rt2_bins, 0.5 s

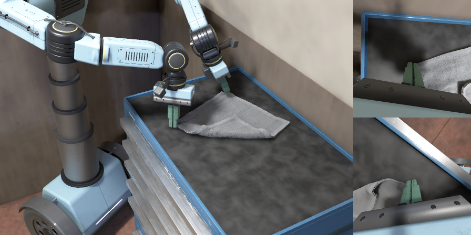R 592 -105 21, 7 -15 -99, -94 -33 -2, 2. L 630 148 23, 26 29 -92, 76 -65 1, 2. Camera 1172 -936 797, -45 66 -60, 83 56 0

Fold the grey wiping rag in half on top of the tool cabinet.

0 149 126 210 130 93 135 247 145 122 210 124 104 105 246
